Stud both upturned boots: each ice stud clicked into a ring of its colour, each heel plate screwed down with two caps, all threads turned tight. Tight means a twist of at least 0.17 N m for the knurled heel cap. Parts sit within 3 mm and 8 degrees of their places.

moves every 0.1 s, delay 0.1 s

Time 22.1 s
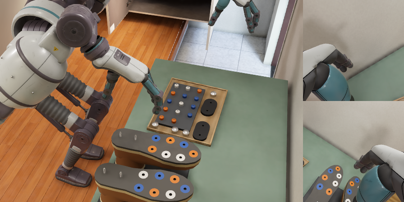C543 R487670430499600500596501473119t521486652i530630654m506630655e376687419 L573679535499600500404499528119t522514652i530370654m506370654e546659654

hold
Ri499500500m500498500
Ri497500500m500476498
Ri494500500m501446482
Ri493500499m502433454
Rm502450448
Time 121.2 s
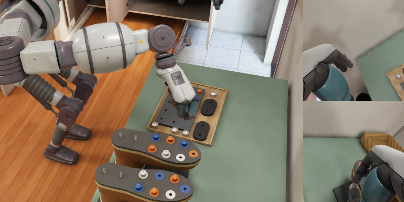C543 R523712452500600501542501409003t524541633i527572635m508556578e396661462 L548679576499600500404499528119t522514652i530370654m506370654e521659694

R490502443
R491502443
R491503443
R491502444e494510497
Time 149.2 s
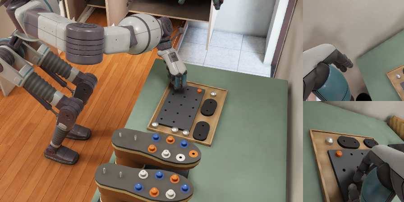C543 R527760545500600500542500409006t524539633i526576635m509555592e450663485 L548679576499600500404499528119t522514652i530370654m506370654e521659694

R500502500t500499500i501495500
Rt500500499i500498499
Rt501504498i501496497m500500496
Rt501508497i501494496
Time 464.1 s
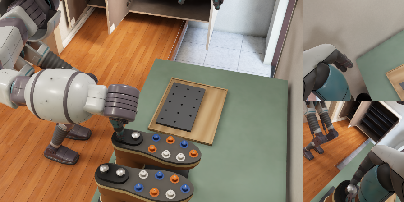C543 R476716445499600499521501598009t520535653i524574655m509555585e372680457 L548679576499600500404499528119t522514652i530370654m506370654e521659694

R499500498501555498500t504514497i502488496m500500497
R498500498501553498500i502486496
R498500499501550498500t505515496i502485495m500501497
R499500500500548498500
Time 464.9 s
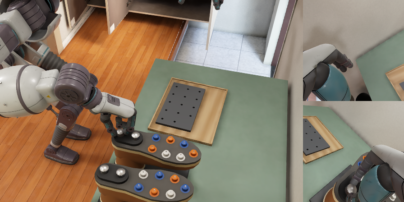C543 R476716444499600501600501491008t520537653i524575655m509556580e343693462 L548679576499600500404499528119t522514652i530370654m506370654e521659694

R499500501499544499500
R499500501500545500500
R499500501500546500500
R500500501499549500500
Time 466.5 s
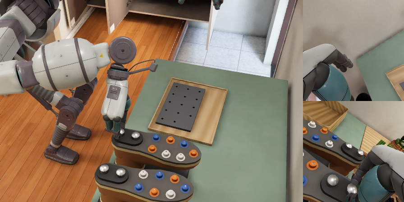C543 R475716444500600500465500406008t520536653i524574655m509556579e371675458 L548679576499600500404499528119t522514652i530370654m506370654e521658694

Rt506517496
hold
Rt504510498i501491498
Rt500502500i500498500
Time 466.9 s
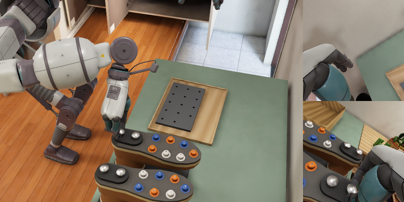C543 R475716444500600500464500407008t520536653i524574655m509556579e371675458 L548679576499600500404499528119t522514652i530370654m506370654e521658694

R501499500t499500500i500501500
R501499500t500499500
R501499500500494501500i500500499
R501499500500481501500t501499499i500500499e486514499
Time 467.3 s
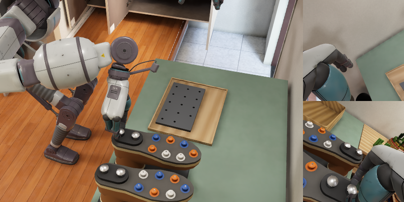C543 R475716444500600500466499406012t520534653i524577655m509556579e371675458 L548679576499600500404499528119t522514652i530370654m506370654e521658694

R500499500500467500500t500496499i499503499
R499499499500457499500t501495500i499508500m500500502
R500498499500451499500i499508500m500499509
R500498499500448499500t501499501i499505500m500499506
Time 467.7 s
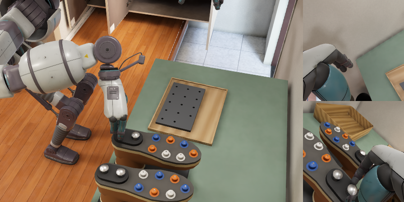C543 R475716444499600500523500403019t520530653i523584655m509555581e357686458 L548678576499600500404499528119t522514652i530370654m506370654e521659694

R500499499500448499500t501502500i500501500m500499505
R500499499500451499500i500499500m500500503
R501499500500454499500e476510506
R501499500501456499500i500499500m500500503 Le501502498
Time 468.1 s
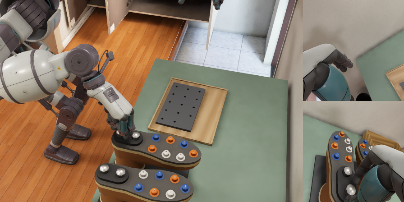C543 R476715444498600499582501442018t521532653i523585655m509554587e345694461 L548679576499600500404499528119t522514652i530370654m506370654e521658694

R501500500501457499500m500500503e490497503 Le500504498
R501501500501456499500
R502500501501452499500m500500503
R501500500501453499500m500500503
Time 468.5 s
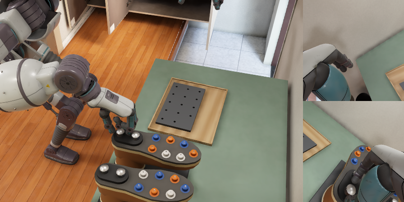C543 R476715444499600498600501502017t521532653i523584655m509554590e344692461 L548679576499600500404499528119t522514652i530370654m506370654e521659694

R501500501501454500500
R501501501501452501500
R501500502501450501500
R501501502501448501500
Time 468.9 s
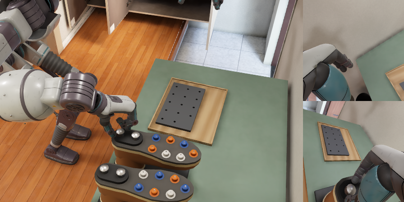C543 R476715444501600499576500565017t521532653i523584655m509554593e356687458 L548679576499600500404499528119t522514652i530370654m506370654e521659694

R501501502501446501500
R500501502500445501500
R500501502500452502500
R500500501500467502500e536488502
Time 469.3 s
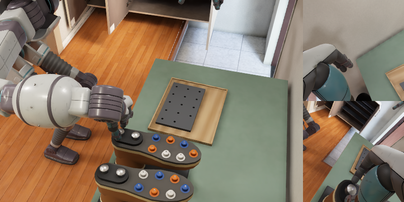C543 R476715445502600500511499599017t521532653i523584655m509554593e377682457 L548679576499600500404499528119t522514652i530370654m506370654e521659694

R500500501499479502500
R499499500499484502500
R499500500500485502500
R500501501500485501500e513491502
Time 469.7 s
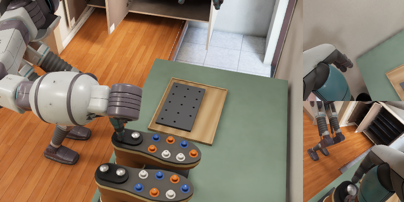C543 R476715445501600501483499599017t521532653i523584655m509554593e384679457 L548678576499600500404499528119t522514652i530370654m506370654e521659694

R501501501499485500500e510480503
R501500501499485500500t500501500i500498500e508472505
R499499500499484501500t500504500i501495500e512467506
R499500500499482501500e513464508
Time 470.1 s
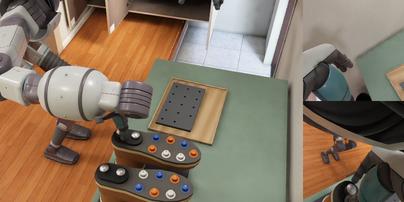C543 R476716445500600501461500592015t521533653i523583655m509554593e388669459 L548679576499600500404499528119t522514652i530370654m506370654e521659694

R500500500500481500500t500504500i501495500e512464510
R499501500500485500500t500499500i500495500e510473508
R499501500499492501500t500498500i500495500
Ri500495500
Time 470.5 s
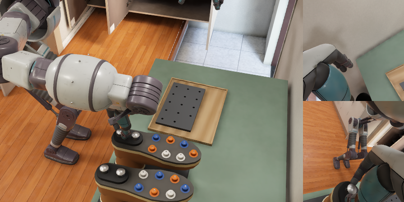C543 R476716445500600501443500582012t521534653i523577655m509554593e392658462 L548679576499600500404499528119t522514652i530370654m506370654e521659694

Rt500504500i500497499
Rt501510498i502492497m500500497
Rt501514497i502489496m500499496
Ri502488496
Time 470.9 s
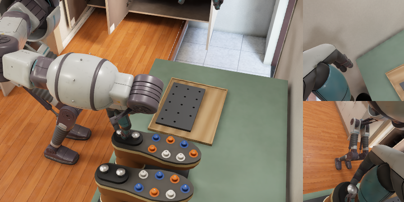C543 R476716445500600500443500582009t521535653i524575655m509554590e392658462 L548679576499600500404499528119t522514652i530370654m506370654e521660694

R500500500500506500500t501513497i502487496m500500496e497508497
R500500500501520500500t501512497m500500496e488520493
R501500499501535499500m500500496e475532490
R501501499500546499500m500500496e464540489
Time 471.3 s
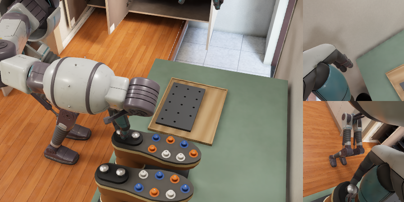C543 R476716445500600500467500594008t520536653i524575654m509554586e387665460 L548679576499600500404499528119t522514652i530370654m506370654e521659694

R501500499500552499500t503514497i502487496m500500496e457544490
R501500499501555499500t503516496i502486495m500500496e451543493
R500500498501555498500i502486495m500500497
R500500498501555498500t504516496m500501497
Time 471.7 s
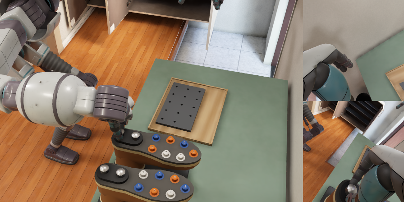C543 R476716445499600499543501590008t520536653i525575654m509554581e369682457 L548679576499600500404499528119t522514652i530370654m506370654e521660694

R500499498501554498500
R499499498500551498500
R499499499500548498500
R499499499500546498500
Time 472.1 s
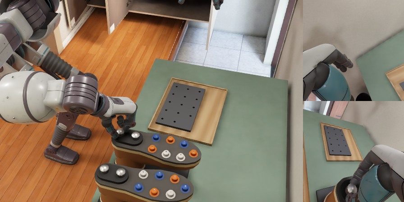C543 R476716444499600500593501537008t520537653i525575654m509555579e350690460 L548679576499600500404499528119t522514652i530370654m506370654e521660694

R499499499500544498500
R499499500499544499500
R499499500499544499500
R500499500499544499500
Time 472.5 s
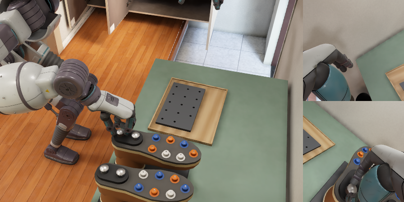C543 R476717444500600501596501473008t521537653i525575654m509555579e342693462 L548679576499600500404499528119t522514652i530370654m506370654e521660694

R499499500499544500500
R499499500499545500500
R500499500499547500500
R500499500500550500500
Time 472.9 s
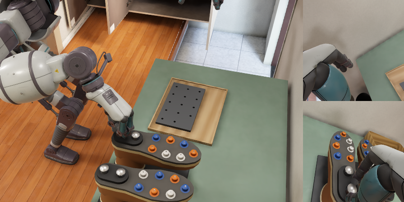C543 R475716444501600500560500420008t521537653i525575654m509555579e347690460 L548679576499600500404499528119t522514652i530370654m506370654e521660694

R500499500500552501500
R500499501500554502500e552480492 Le499500500
R500499501499544502500
R500499501499527502500t505516496i501486496m500501500
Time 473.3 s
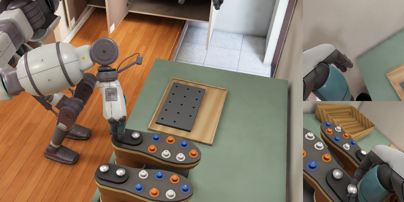C543 R475716444501600500492501400008t520536653i525575654m509555579e364684457 L548679576499600500404499528119t522514652i530370654m506370654e521659694

R500499500499515502500
R500499500500511502500e513490500 Le500501500
R500500501500510501500e510484501 Le500502500
R501500501500510501500t505514496i502489496e508480502 Le499497502
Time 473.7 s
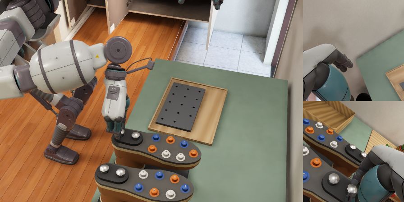C543 R475716444500600500473500404009t521536653i524575655m509556579e370680457 L548679576499600500404499528119t522514652i530370654m506370654e521660694

R500499500500510501500t505516496i502487496e507479502
R500499500500507501500
Ri502486496
hold
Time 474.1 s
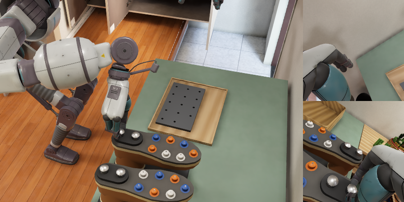C543 R475716444499600499463499407009t522536653i524575655m509556579e372675458 L548679576499600500404499528119t522514652i530370654m506370654e521659694

hold
Rt503512497i502489497
R500498499t501504499i501496499
Rt500499500i500501500
R500499500501498500500
R500499500500485500500i499501500
R501499500500471500500t501500500i500501500e474524499 Le500499500
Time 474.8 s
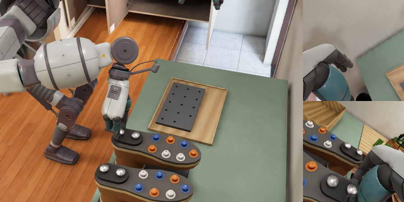C543 R475716444499600500467500406012t521534653i524577655m509556579e370676458 L548679576499600500404499528119t522514652i530370654m506370654e521659694

R500499500500459499500t501497500i500502500
R499499499500452499500t500495500i499507499m500499503
R499498499500448499500t499496500m500497505
R500499500500448500500t499499500i499505500m500498509
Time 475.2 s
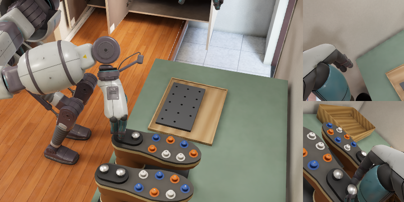C543 R475715444499600500527500404017t522531653i523581655m509555580e354688459 L548679576499600500404499528119t522514652i530370654m506370654e521658694

R500500499500450499500t500502500i500501500m500499509
R501500499500453498500t500502500m499501508
R501500500501455498500m500500503e479506505
R500500500501456499500m500501502 Le501502498
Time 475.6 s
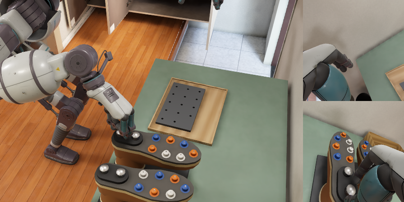C543 R476715444499600499583500445017t522532653i523584654m509553591e343694461 L548679576499600500404499528119t522514652i530370654m506370654e521658695

R500500500501456499500m500501502e496494501 Le500503499
R501501500501456500500
R502501501501454500500
R501500501501454499500
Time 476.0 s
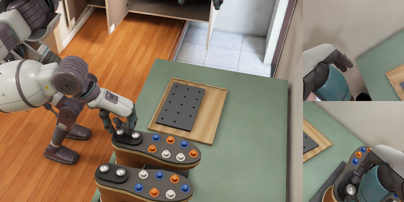C543 R476715444499600499600501505017t522532653i523584654m509554593e345691461 L548679576499600500404499528119t522514652i530370654m506370654e521659694

R500500501501453500500
R501501501500450500500
R501501501500447501500
R501502502500446501500
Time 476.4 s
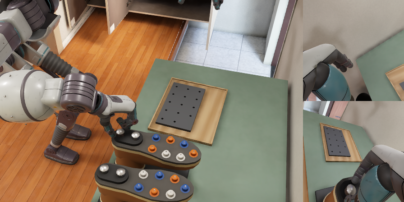C543 R476715444501600499573500568017t522532653i523584654m509554593e360686458 L548679576499600500404499528119t522514652i530370654m506370654e521659694

R501502502500445501500e557485497
R500502502500448502500
R500500502500462502500e539487501 Le500501500
R500501501500477502500
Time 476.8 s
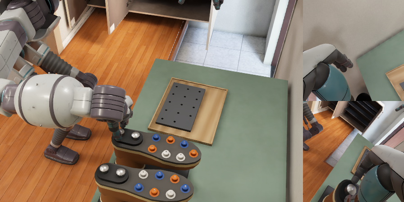C543 R476715445502600500507500600017t522532653i523584654m509554593e379681457 L548679576499600500404499528119t522514652i530370654m506370654e521659694

R499500500500484502500
R499500500500485501500
R500501501499485501500e512493502
R501501501499485501500e511485503
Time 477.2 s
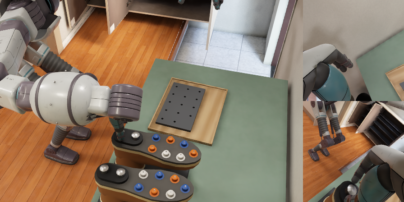C543 R476716445501600501483499598017t522532653i523584654m509554593e385679457 L548678576499600500404499528119t522514652i530370654m506370654e521659694

R501500501500486501500t500501500i500501500e511475504
R500500500500484500500t500505500i500497500e509468506
R499500500499482500500e511465507
R499500500499481500500t499505500e512464509
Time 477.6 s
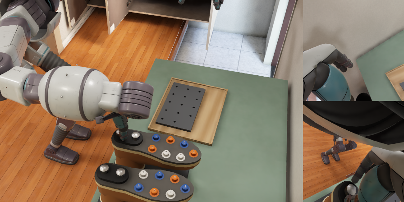C543 R476716445501600501460500592014t522534653i523583655m509554593e389667459 L548679576499600500404499528119t522514652i530370654m506370654e521659694

R499500500499483501500t499500500i500496501e512468509
R499501500500489501500i500496500
Ri501495500
Ri501494500
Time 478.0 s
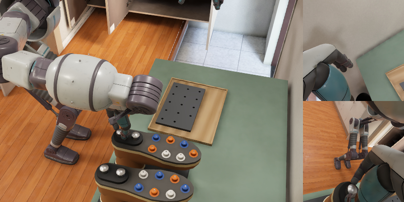C543 R475716445500600501443499582012t521534654i523578655m509554593e392659462 L548679576499600500404499528119t522514652i530370654m506370654e521659694

hold
Rt501505499i500497499
Rt501512497i501492497m500500497
Rt502518495i502487495m500499496
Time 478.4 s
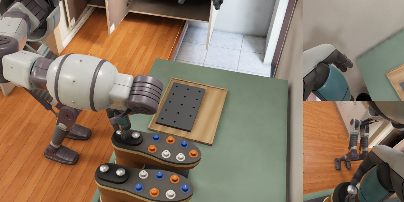C543 R475716445500600501443499582010t521534653i524576655m509555593e392659462 L548679576499600500404499528119t522514652i530370654m506370654e521659694

Rt502519495i503485495
R500501500500508500500m500500496
R501501500500522500500m500500496e486518494
R501501500500536499500i502485495m500500496e474534489
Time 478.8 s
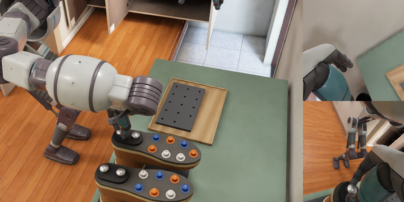C543 R476716445500600500455499589008t521536653i525575655m509554587e390662461 L548679576499600500404499528119t522514652i530370654m506370654e521659694

R500501499500546499500m500500496e463544488
R500501499500553499500e455544490
R501501499501555499500t504517495m500500496e449542494
R501500498501556498500
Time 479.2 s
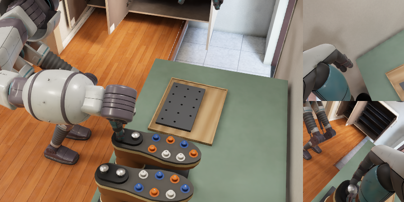C543 R476716445499600500525501597008t518536653i525574654m509554583e373679457 L548678576499600500404499528119t522514652i530370654m506370654e521659694

R500500498501556498500t506517496m500500497
R500500498500554498500
R500500498500550498500t506517496m500501498
R500500498500548498500
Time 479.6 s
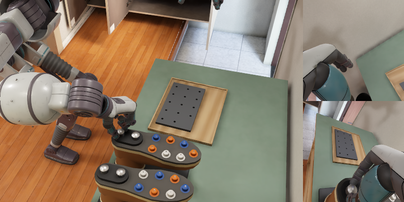C543 R476716444499600500586501551008t519537653i525575654m509554580e353689459 L548678576499600500404499528119t522514652i530370654m506370654e521659694

R499500499500546498500
R499500499500545499500
R499500499499544499500
R499500499499544499500
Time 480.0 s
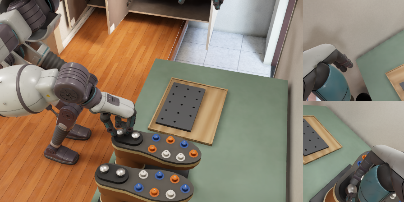C543 R476716444499600501599501488008t520537653i525575655m509555579e343693462 L548679576499600500404499528119t522514652i530370654m506370654e521659694

R499500500499544499500
R499500500499545500500
R499500500499545500500
R500500500500547500500
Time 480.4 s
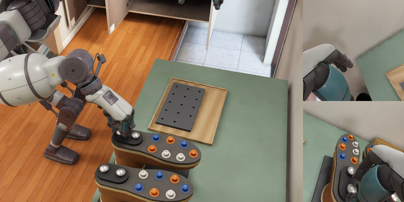C543 R475716444500600500572500430008t521537653i525575655m509555579e344692461 L548679576499600500404499528119t522514652i530370654m506370654e521659694

R499500500500550501500t505516495i501485495m500501500
R499500500500553501500e547483491
R500500501500554501500e551480493 Le499499501
R500500501499542502500
